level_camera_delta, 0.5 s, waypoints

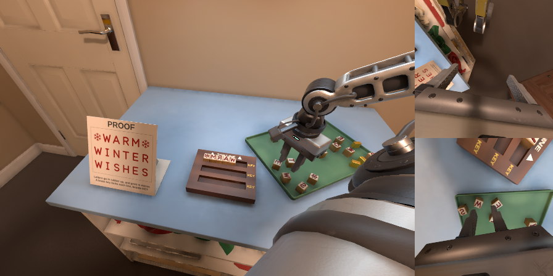R 230 404 332, 0 100 0, -53 0 85, 32. L -298 196 -5, 0 100 0, -79 0 -61, 110. Base. Head -37 43. Camera 473, 0 68 73, 100 0 0

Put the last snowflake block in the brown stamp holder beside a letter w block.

R578507482499455500500 L500500500
